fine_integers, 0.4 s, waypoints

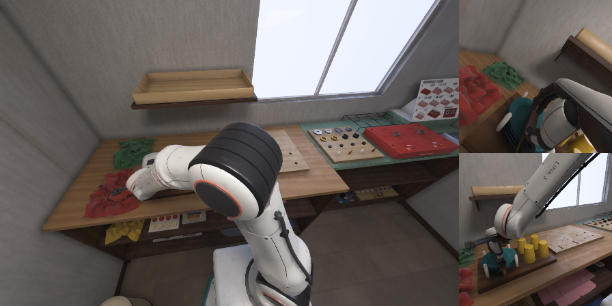R 545 431 975, 33 6 -94, 93 15 34, 41, tips 19 37 176, 34 100 178, 9 100 178, -14 57 94, -31 56 84. Base. Head -8 45. Camera 22 147 1590, 70 -10 -70, -14 -99 0
54521,43150,97475,18763,22032,3876,4141,1911,3717,17588,3379,9972,17754,873,10005,17802,-1409,5706,9366,-3059,5567,8434,0,0,0,-1414,7796

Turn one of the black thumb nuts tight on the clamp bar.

54578,41940,97210,18680,22135,4046,5252,1486,2659,17675,3385,9984,17754,869,9974,17771,-1433,5670,9362,-2960,5571,8403,-16,-12,-1,-1417,7794
